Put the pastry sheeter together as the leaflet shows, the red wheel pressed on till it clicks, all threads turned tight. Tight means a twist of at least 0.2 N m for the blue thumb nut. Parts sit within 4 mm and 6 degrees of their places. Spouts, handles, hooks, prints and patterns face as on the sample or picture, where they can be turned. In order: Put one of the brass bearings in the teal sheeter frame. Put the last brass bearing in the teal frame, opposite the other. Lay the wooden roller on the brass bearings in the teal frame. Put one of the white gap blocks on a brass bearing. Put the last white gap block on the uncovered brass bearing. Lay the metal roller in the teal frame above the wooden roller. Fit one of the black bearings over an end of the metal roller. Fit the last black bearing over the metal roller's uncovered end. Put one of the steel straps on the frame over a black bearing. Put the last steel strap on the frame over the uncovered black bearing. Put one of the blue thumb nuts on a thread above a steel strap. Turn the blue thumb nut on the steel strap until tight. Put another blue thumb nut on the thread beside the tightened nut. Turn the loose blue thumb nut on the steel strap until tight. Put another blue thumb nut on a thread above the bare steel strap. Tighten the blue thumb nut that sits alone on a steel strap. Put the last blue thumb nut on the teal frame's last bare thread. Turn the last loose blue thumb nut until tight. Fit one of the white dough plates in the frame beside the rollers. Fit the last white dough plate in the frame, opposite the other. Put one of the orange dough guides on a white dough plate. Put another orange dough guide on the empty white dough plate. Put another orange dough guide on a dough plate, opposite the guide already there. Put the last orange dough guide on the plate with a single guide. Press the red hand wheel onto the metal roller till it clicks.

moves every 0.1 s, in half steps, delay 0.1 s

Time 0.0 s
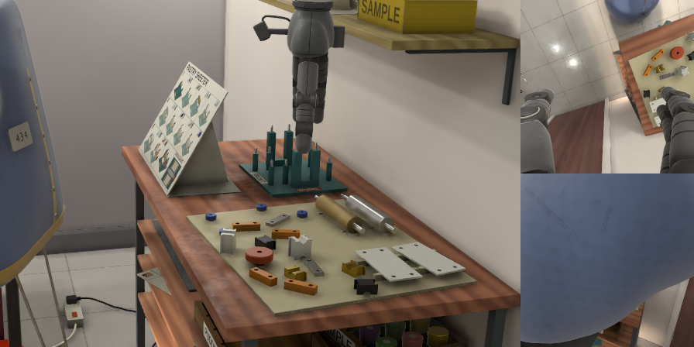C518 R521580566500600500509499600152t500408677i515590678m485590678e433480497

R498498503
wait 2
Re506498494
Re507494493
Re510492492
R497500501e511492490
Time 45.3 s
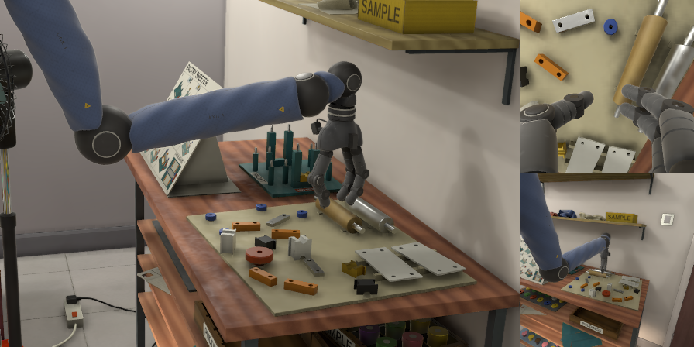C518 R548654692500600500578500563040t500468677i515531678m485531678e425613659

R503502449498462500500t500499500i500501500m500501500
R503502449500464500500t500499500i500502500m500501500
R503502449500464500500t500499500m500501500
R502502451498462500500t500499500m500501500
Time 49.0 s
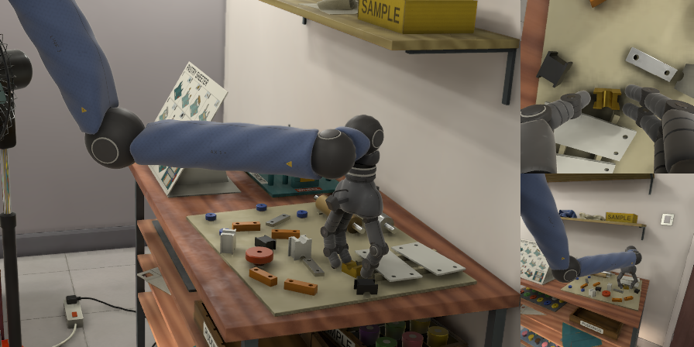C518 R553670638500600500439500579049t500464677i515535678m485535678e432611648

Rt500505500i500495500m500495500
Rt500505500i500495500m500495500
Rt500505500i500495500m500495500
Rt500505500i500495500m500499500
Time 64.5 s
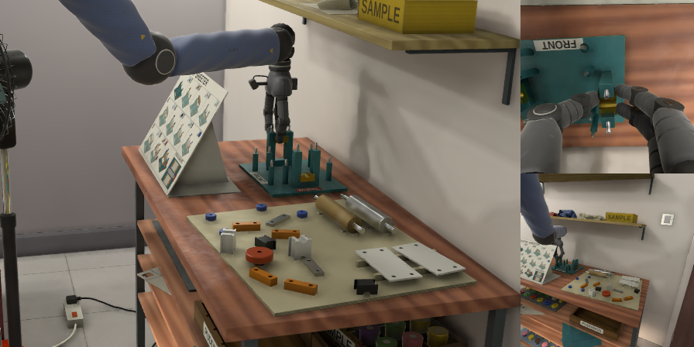C518 R519652815501600501477500597023t500477677i515520678m485524678e441583711

R499542498502500499500
R497536497
R496524499
R496516499
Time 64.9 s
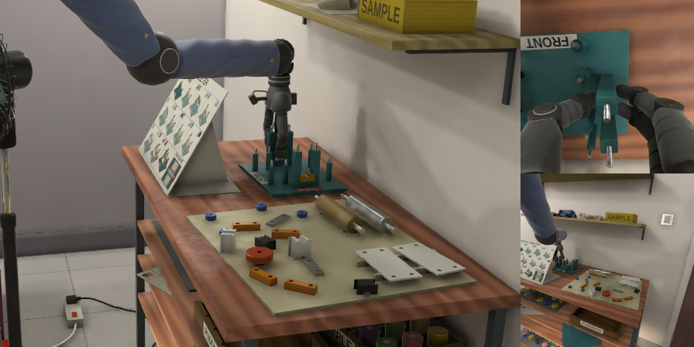C518 R519662815501600501477499597023t500477677i515520678m485524678e443582710

R498504500
hold
hold
Rt500508497i500494497m500492497
Rt500503499i500498499m500497499
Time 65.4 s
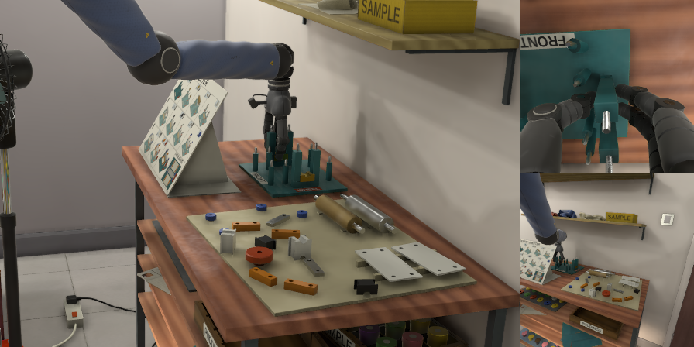C518 R519664815502600501477499597023t500477677i515520678m485524678e443582710

Rt500499500i500501500m500501500
Rt500498500i500502500m500502500
Rt500497500i500503500m500503500
Rt500496500i500504500m500504500
Rt500495499i500506500m500505500
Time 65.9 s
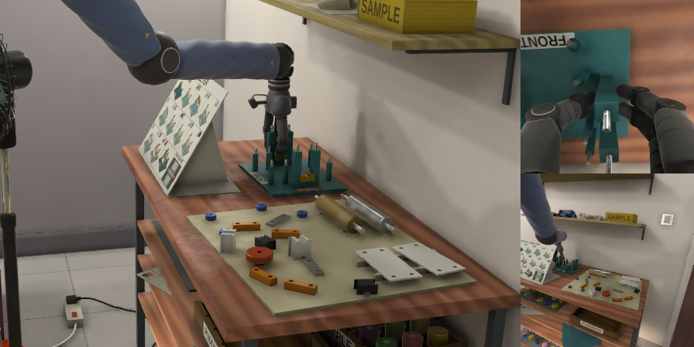C518 R519664815502600502477499597028t500474677i515523678m485526678e443582710

Rm500502500
hold
Rm500499500
hold
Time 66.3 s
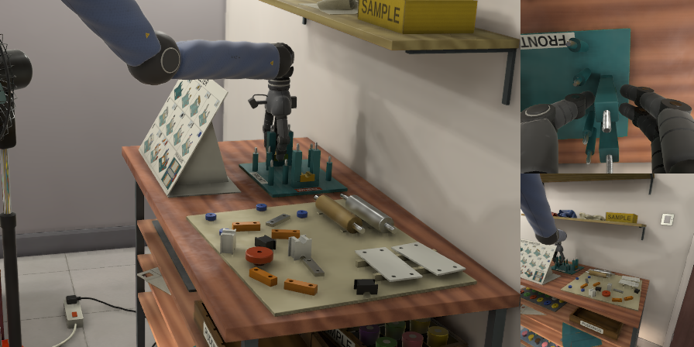C518 R519664815502600502477499597037t500470676i515529678m485529678e443582710

hold
R496484499
R496472499
R496460499
R496454499
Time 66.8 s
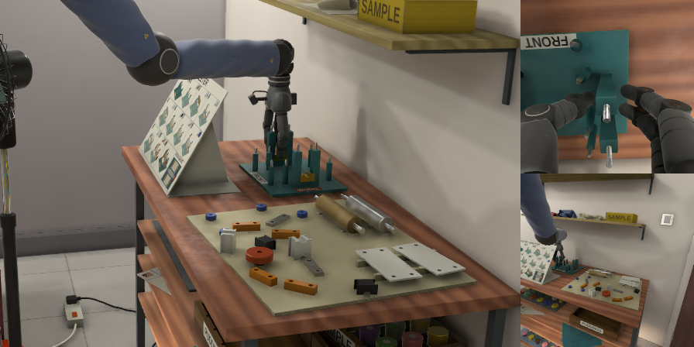C518 R519660815502600502477499597037t500470676i515529678m485529678e443583710

R496444499
R498440500
R498438500
R496442499
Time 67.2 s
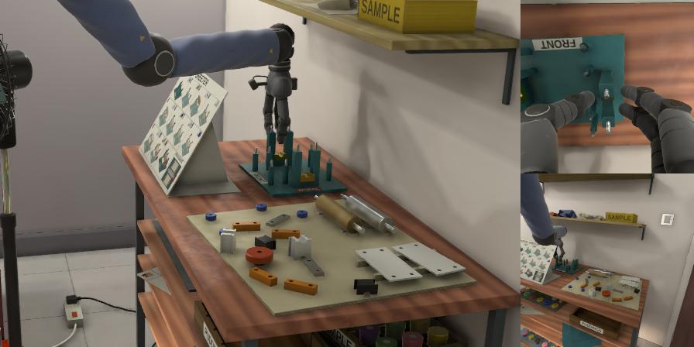C518 R519649815502600502477498597037t500469676i515529678m485529678e440583711

R485456494500504500500
R470470488502506500500
R452480477504512501500
R441482464506518501500
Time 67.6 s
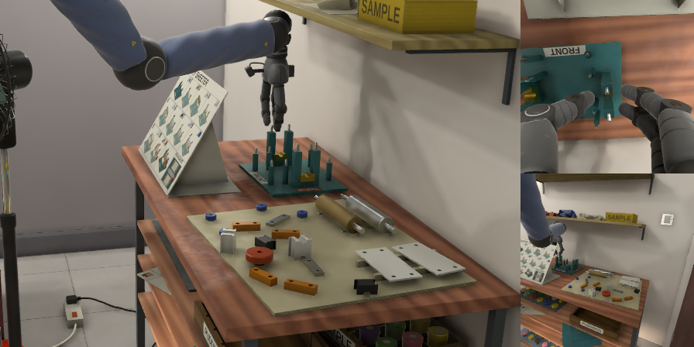C518 R515641813502600503481497598037t500469676i515529678m485529678e435586712

R446490445506522501500
R463498427505526503500
R490508411503530503500
R509514401501534502500
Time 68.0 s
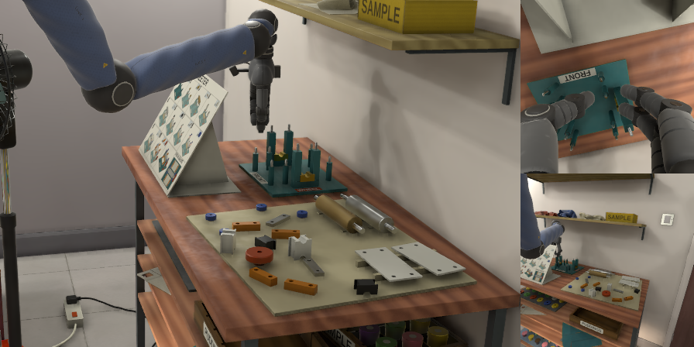C518 R506640800501600508498492600037t500469676i515529678m485529678e420598705

R519514393501534502500
R521508394501534502500e480528456
R523502392502534500500e483526454
R525498393502536499500t500499500i500502500m500502500e486526451
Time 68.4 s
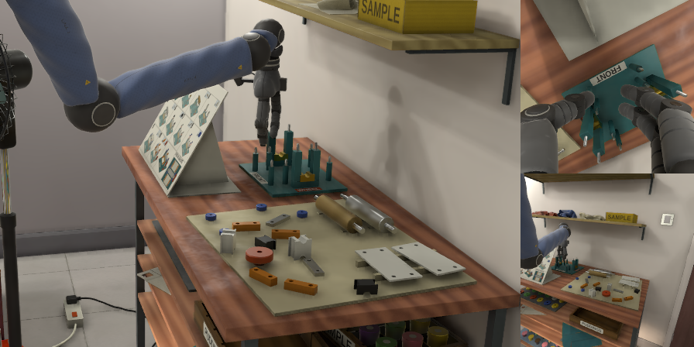C518 R511643778501599510523490597037t500469676i515529678m485529678e412606694

R529498396503536497500e490524450
R532500399503534497500t500498500i500503500m500502500e496520450
R538504402503534497500
R544506402503534497500t500497500i500502500m500502500
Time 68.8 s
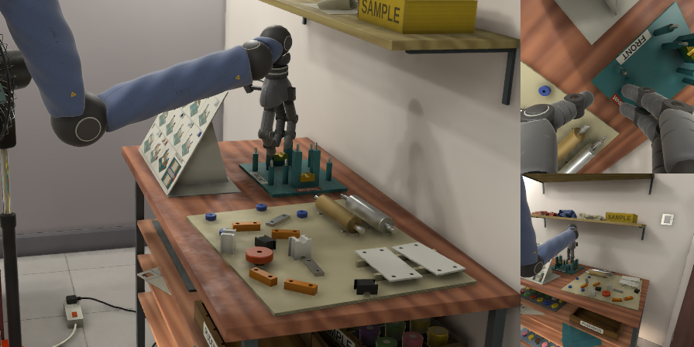C518 R518643756506599512547486587040t500468676i515531678m485531678e408612684

R549508405503534495500t500498500
R554512409501536494500t500496500i500503500m500504500
R560516412501536494500
R563516415503534495500t500498500
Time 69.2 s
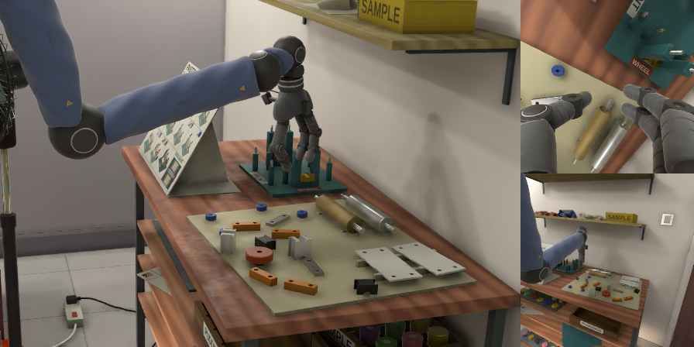C518 R529646736512599512568483571046t500465676i515533678m485533678e409615672

R565518416503534495500
R566520422503536495500
R557526430503534495500
R548528440501530494500
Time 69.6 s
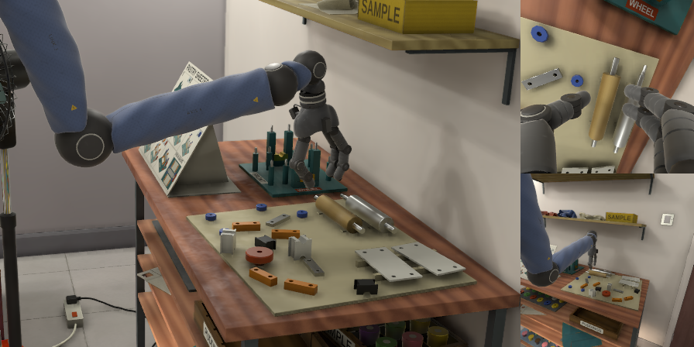C518 R544652718518598511584479551049t500464676i515535678m485535678e415616662

R534522455501524494500
R522516471501516494500
R510506486501508496500
hold
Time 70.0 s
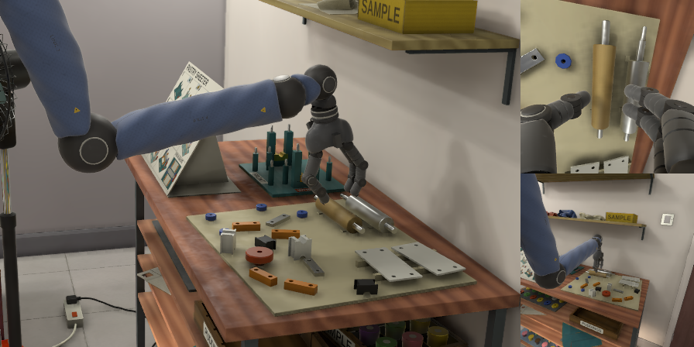C518 R552657710522597509590476537049t500464676i515535678m485535678e418616654

hold
hold
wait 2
R498498500
hold
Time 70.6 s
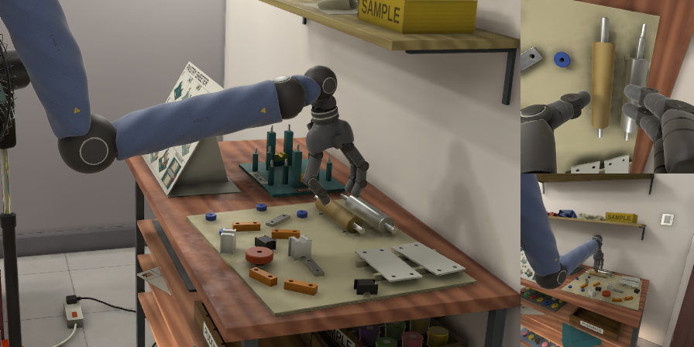C518 R552657710523597509590476536049t500464676i515535678m485535678e418616653

hold
hold
R498508500
R498518501
R498524501
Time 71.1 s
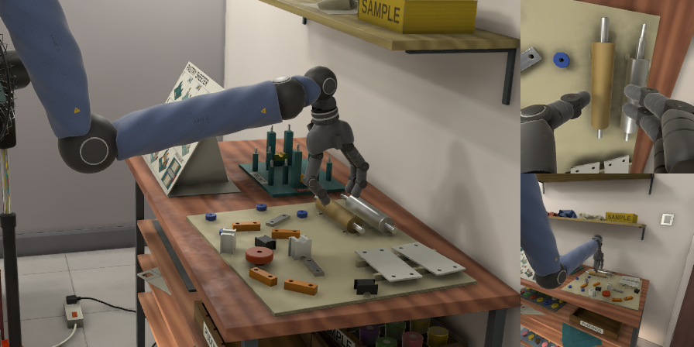C518 R552658710523597509590476536049t500464676i515535678m485535678e418616653

R498522501
R498522500
R498524500
R498522500
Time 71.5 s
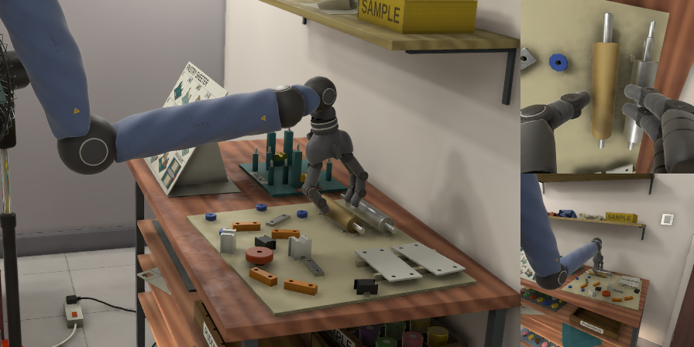C518 R552664710523597509590476536049t500464676i515535678m485535678e418616652

R498518500
R498510500
hold
hold
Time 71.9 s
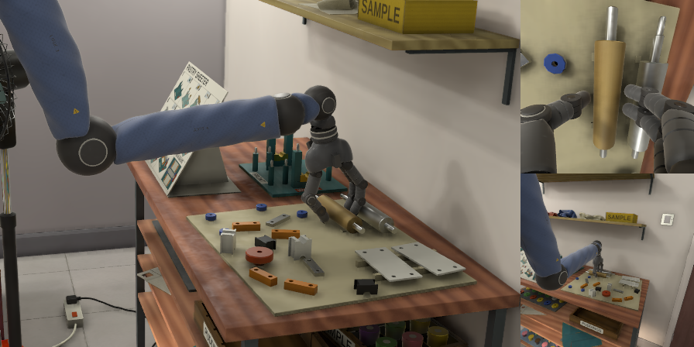C518 R552668710522597509590476536049t500464676i515535678m485535678e418617651

Rt500504501i500494500m500495500
hold
Rt500504500m500495500
Rt500506500i500494500m500495500
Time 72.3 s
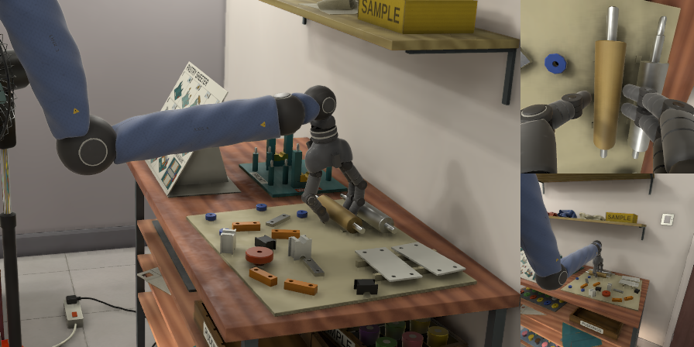C518 R551668710522597509590476536044t500465677i515531678m485532678e418616651

Rt500506500i500499500m500495500
Rt500505500m500495500
Rt500503499i500496499m500498499
Rt500509497i500491498m500494498
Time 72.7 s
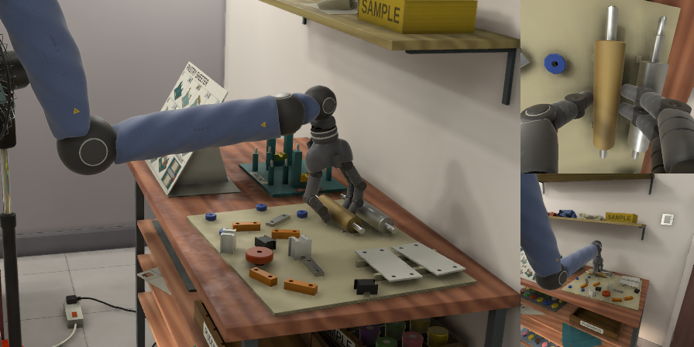C518 R552668710522597509590476536037t500469677i515529679m485528679e418616651

Rt500515495i500487496m500489496
Rt500516495i500487496m500488496
Ri500486496m500488497
Ri500487496
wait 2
R498484500
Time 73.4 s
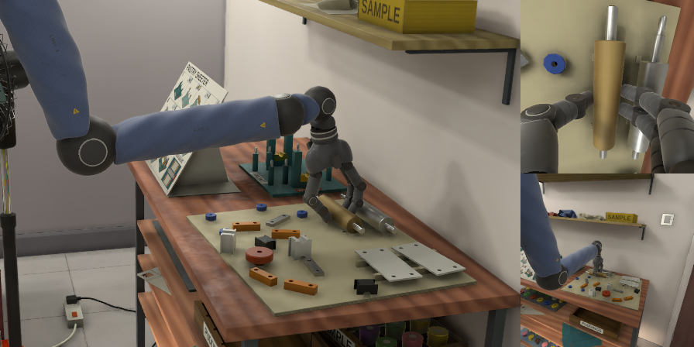C518 R552668710522597509590476536034t500470676i515527678m485527678e418617651

R496472501
R489462510500500502500
R478456523499500504500
R463450540497500505500
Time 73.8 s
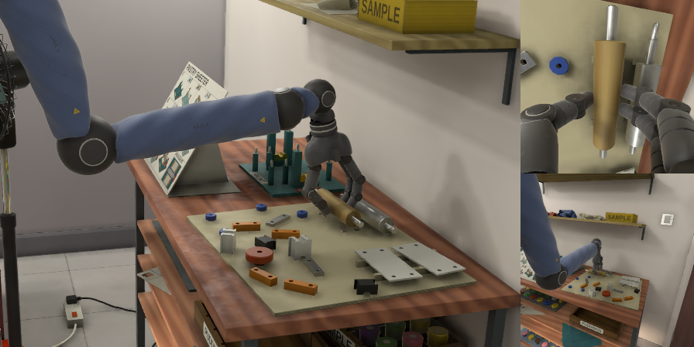C518 R550664712521597509590477536034t500470676i515527678m485527678e418617652

R451448555497502505500
R443452568499502506500
R435458576499502506500
R434464580499502506500
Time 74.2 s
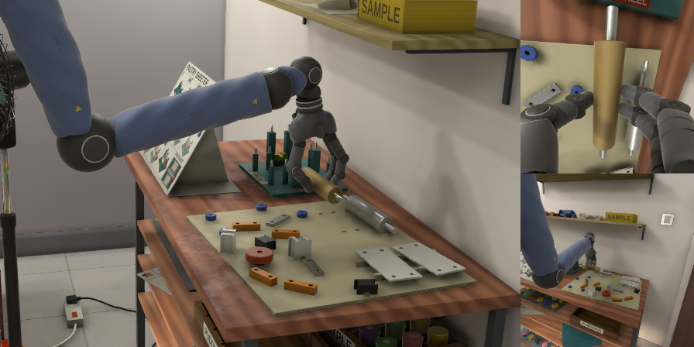C518 R540654725518598507591481536034t500470676i515527678m485527678e417616656

R434466582499502506500
R435466584499502506500
R437466585499502506500
R439468585499502506500
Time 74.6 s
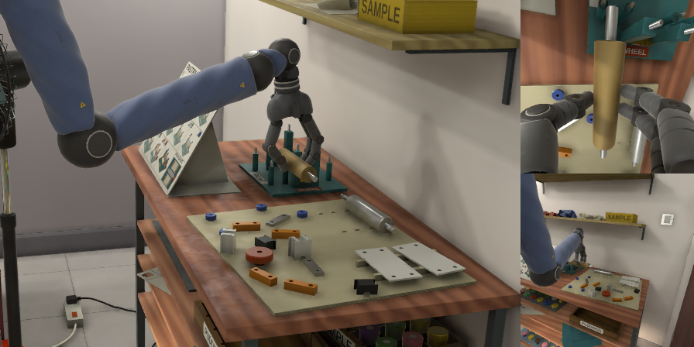C518 R526648743514599505592485535034t500470676i515527678m485527678e416616660

R444470591499502506500
R453476595499502506500
R466480601499502506500
R488480602499502506500
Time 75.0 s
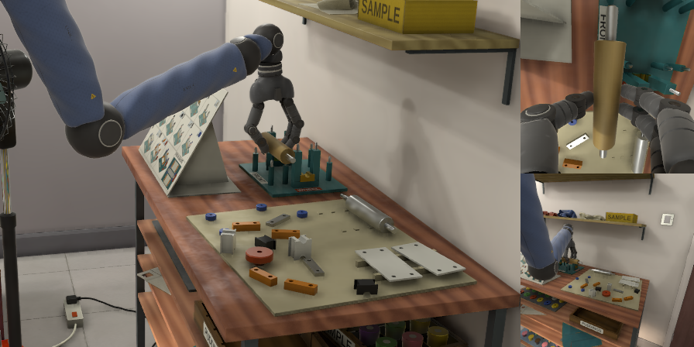C518 R515643763511599503594489533034t500470676i515527678m485527678e419613669

R509480603498500508500
R526482593498500508500
R537484580500500508500
R543486558500500506500
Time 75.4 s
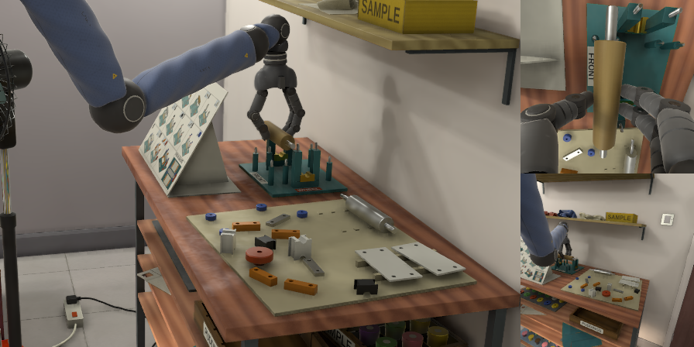C518 R518641784505600500594495533034t500470676i515527678m485527678e427604686

R543490542501500504500
R539496524501500504500
R531498516
R519496507
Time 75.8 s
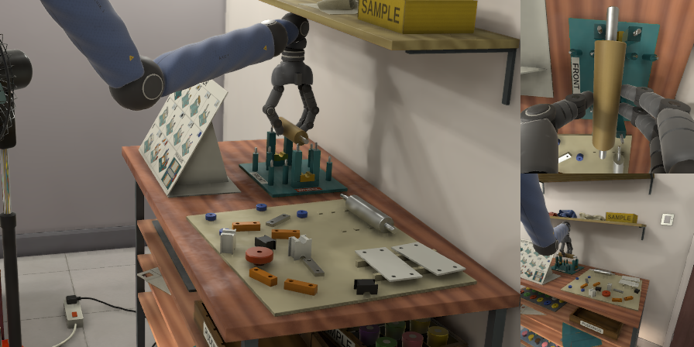C518 R527641793500600499594500533034t500470676i515527678m485527678e436594698

hold
R499492498500500500500
hold
hold
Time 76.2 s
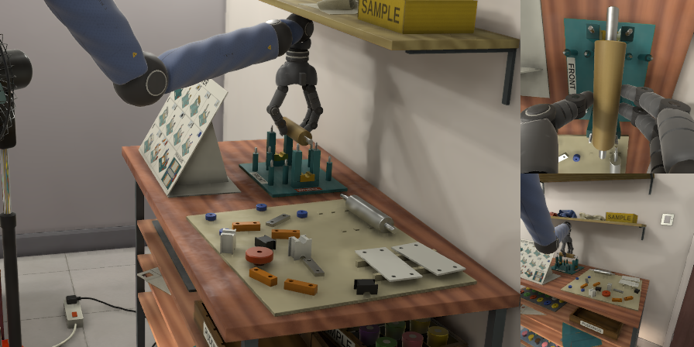C518 R529641793500600500594500533034t500470676i515527678m485527678e438592700

R496506499
R496518499502498499500
R497530497
R497538497
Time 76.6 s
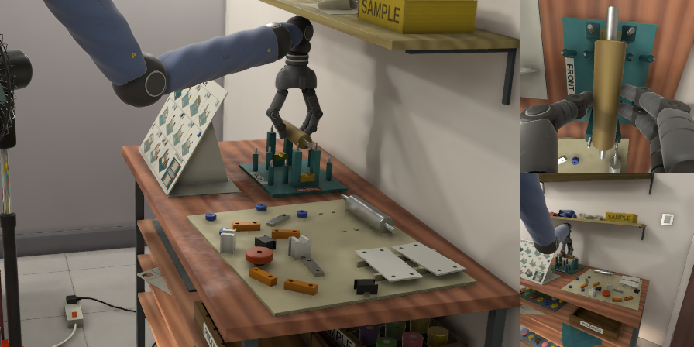C518 R529644793500600500594500534034t500470676i515527678m485527678e437592700

R496544499
R498544500
R499534498
R499522498
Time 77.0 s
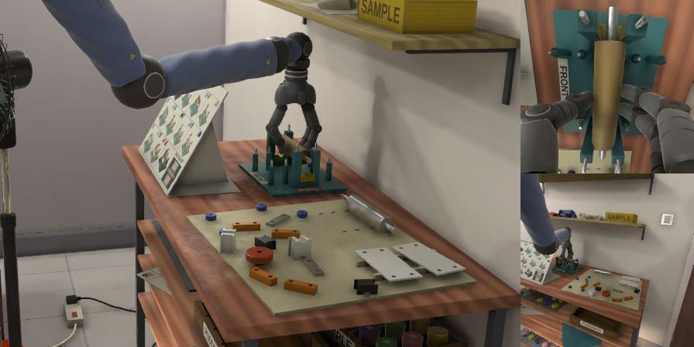C518 R529654793500600500594500534034t500470676i515527678m485527678e437593699

R497508497
R496498499
hold
R498494500500500500500
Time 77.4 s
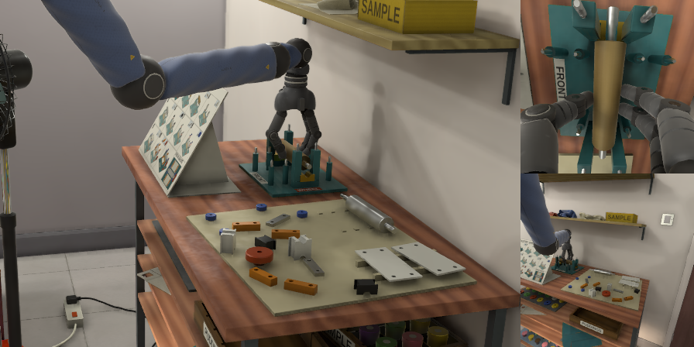C518 R529657793500600501594499534034t500470676i515527678m485527678e436594698

hold
hold
R497498497
R497504497
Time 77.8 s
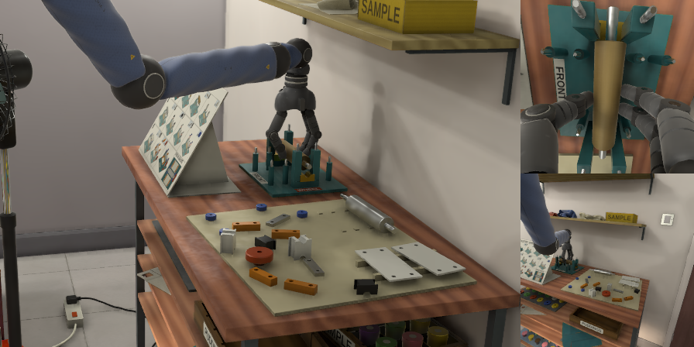C518 R529657793500600500594500534034t500470676i515527678m485527678e436593699

R496508499
R496510499
R498510500
R499508498
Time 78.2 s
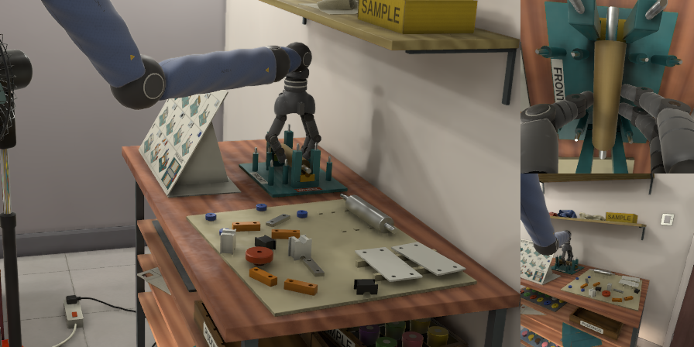C518 R528660793500600500594500534034t500470676i515527678m485527678e436594698

R498506500
R496508499
hold
hold
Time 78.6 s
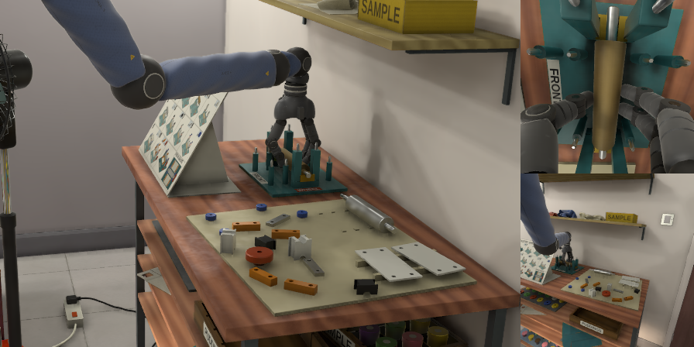C518 R528663793500600500594500534034t500470676i515527678m485527678e436593698

R499496498
hold
R499498498t500512497i500491498m500491497
Rt500504499i500497499m500497499
R496496499t500499500i500501500m500501500
Rt500498500i500502500m500502500
Rt500497500i500503500m500503500
Rt500496500i500504500m500504500
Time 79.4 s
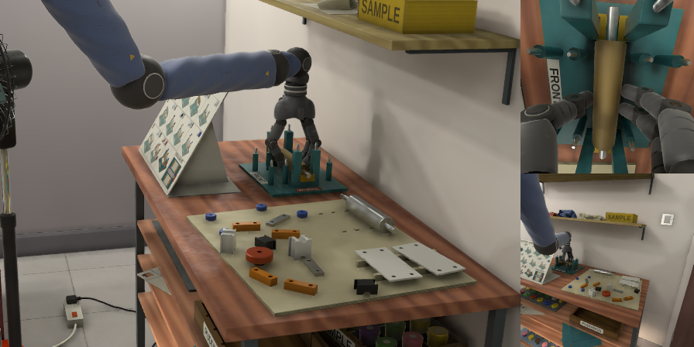C518 R529663793500600500594500534038t500468677i515529678m485529678e436593698

Rt500494500i500506500m500506500
Rt500497500
hold
hold
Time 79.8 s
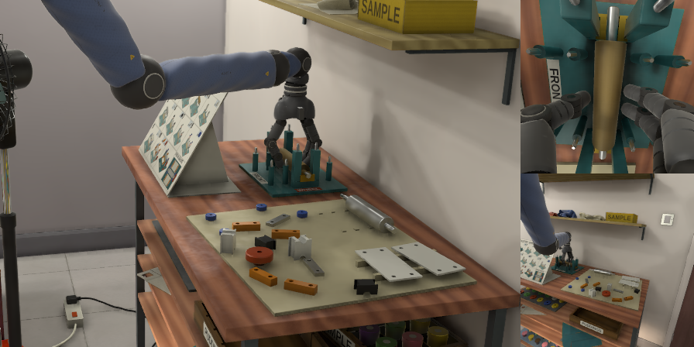C518 R528663793500600500594500534049t500463677i515534678m485534678e436594698

hold
hold
R498482500
R498466500t500504500i500496500m500496500
R499452498t500503499i500498499m500498499
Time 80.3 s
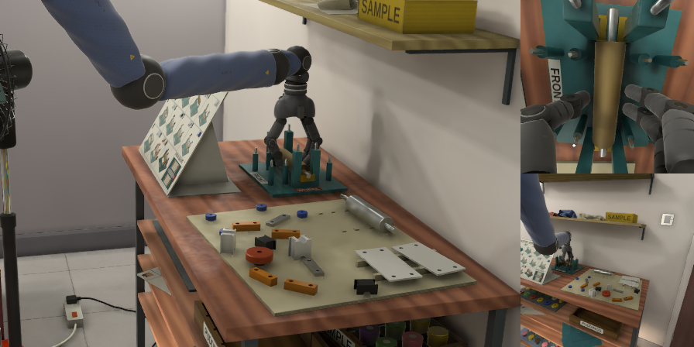C518 R529661793500600501594500534050t500463677i515535678m485535678e436594698

R497448497t500508499i500494499m500494499
R488456491498504500500t500501500i500499500m500499500
R476466481498506500500t500506499i500495499m500495499
R459468465500512500500t500499501i500500501m500500501
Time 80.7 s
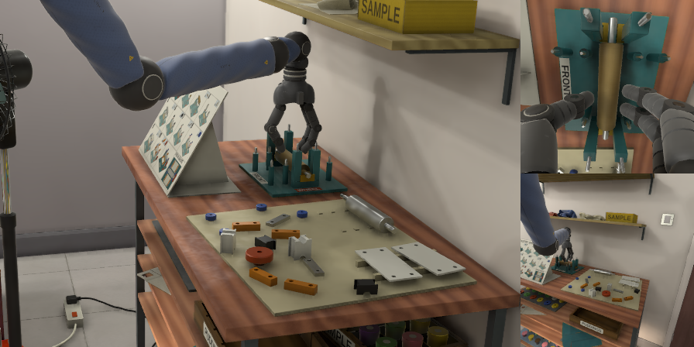C518 R527652792501600500595499532040t500469676i515531678m485531678e436594698

R445464451500518498500t500504500i500497500m500497500
R433468433500522498500t500498501i500501501m500501501
R432476419500524500500e446550439
R450490407500526500500
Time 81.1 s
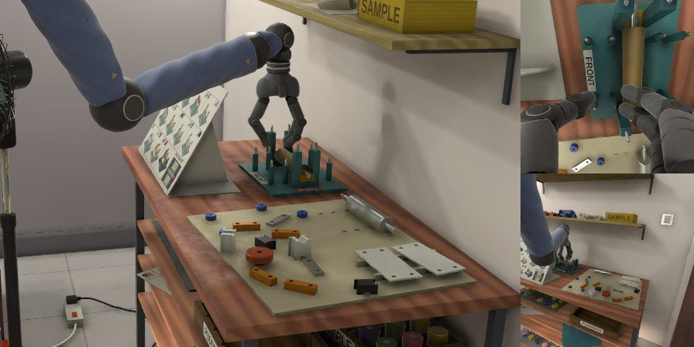C518 R516646780502600501598497519037t500470676i515530678m485529678e427604687

R468504399500528500500
R486514393500528502500t500499500
R501518391500528502500
R510516389500526502500
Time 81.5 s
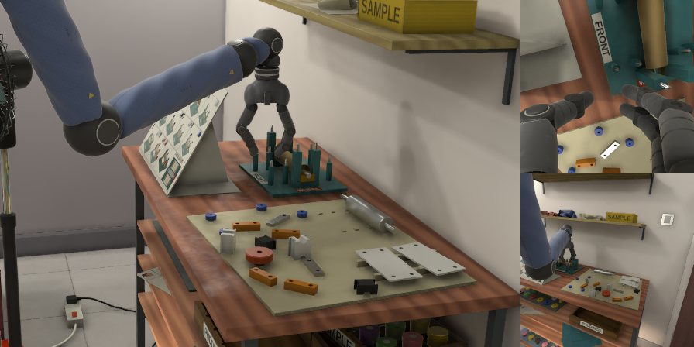C518 R510647758503600502600497499039t500468677i515530678m485530678e417613672

R514516388500526502500
R518514391498526501500
R518514391498528500500
R518512389500528500500
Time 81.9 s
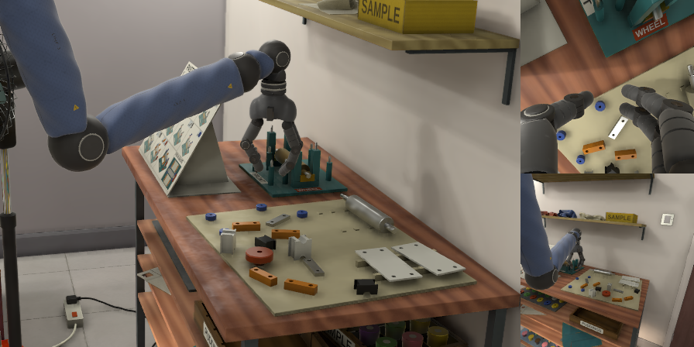C518 R514651735502600502598499480040t500468677i515530678m485530678e412617659

R516510389500528500500
R516508390498528500500
R516506390498528500500
R514506388498528500500
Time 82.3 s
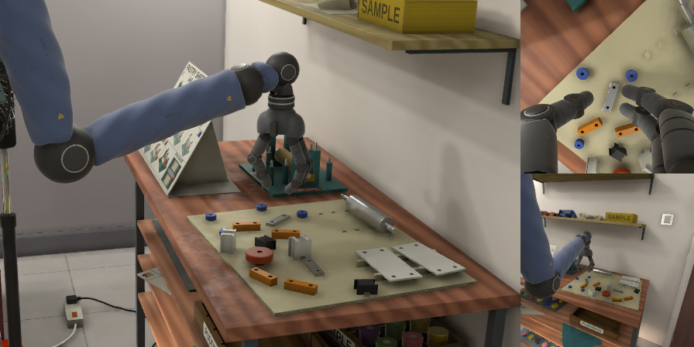C518 R518654711502600502591499459040t500468677i515530678m485530678e408620647

R514504390498528500500
R514500390498528500500e491504463
R514496390498528500500e492502465
R514494390498528500500
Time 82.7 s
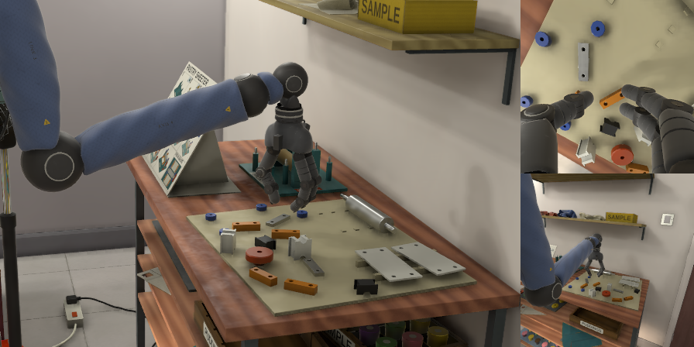C518 R522655687502600501581499441040t500468677i515530678m485530678e404621638

R514494390498528501500
R512496398498526501500
R511500410498524501500
R507506434498518501500
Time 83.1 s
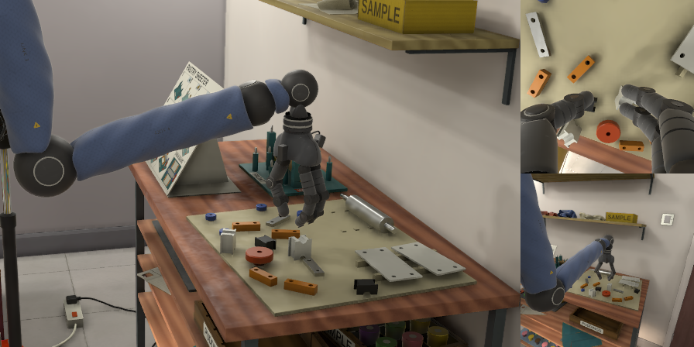C518 R525655665501600501567500426040t500468677i515530678m485530678e403621631

R503506457498510501500
R499504479498506501500
R498500491500502500500
R498498500
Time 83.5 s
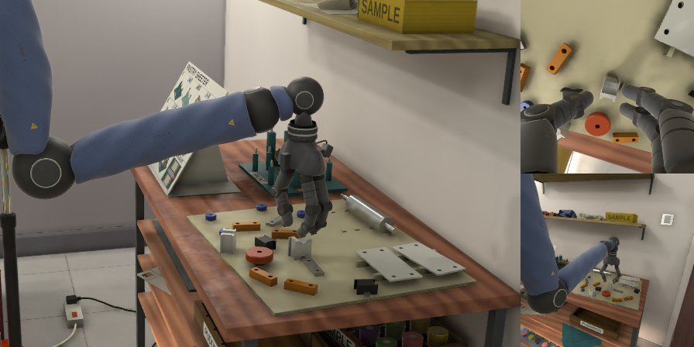C518 R526656656500600500561500421040t500468677i515530678m485530678e403621628

hold
hold
hold
R499508496
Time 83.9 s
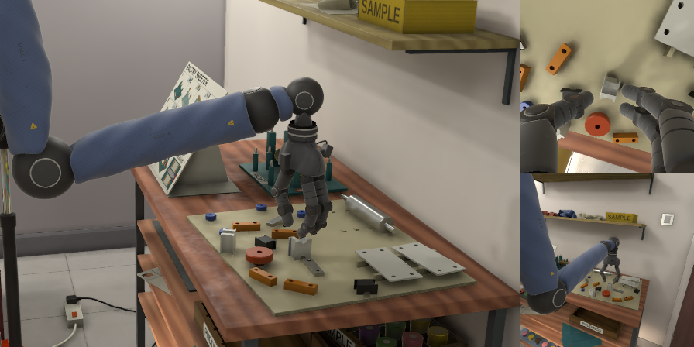C518 R526656657500600500562500421040t500468677i515530678m485530678e402621628

R500520494500502500500
R499526496
R500524498
R498522500
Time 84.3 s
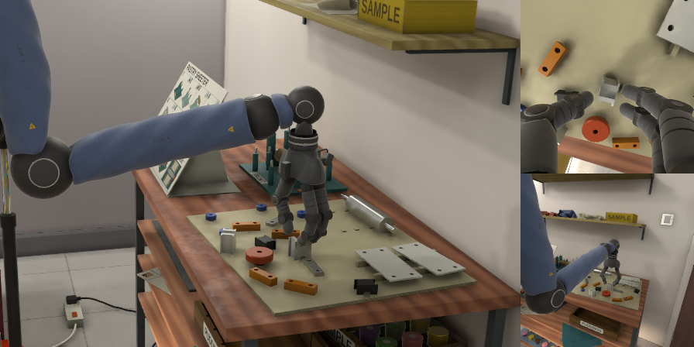C518 R526661656500600500561500421040t500468677i515530678m485530678e402621629

R498520500
R498510500
hold
hold
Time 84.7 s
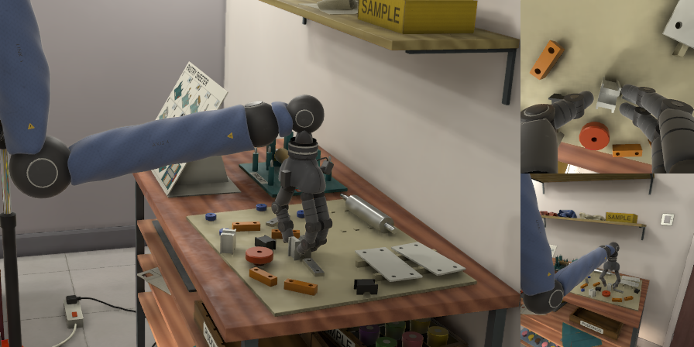C518 R526665656500600500561500421040t500468677i515530678m485530678e401622630

Rt500505500i500495500m500495500
hold
Rt500505500i500494500m500494500
Rt500505500i500494500m500494500
Rt500505500i500494500m500495500
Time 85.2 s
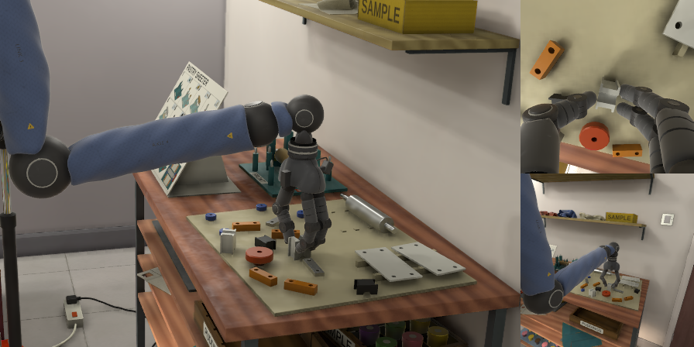C518 R526665656500600500561500421030t500473677i515525678m485525678e401622630

Rt500501500i500499500m500494500
Rt500499500m500494500
Rt500502499i500497499m500499499
Rt500507498i500494498m500498499
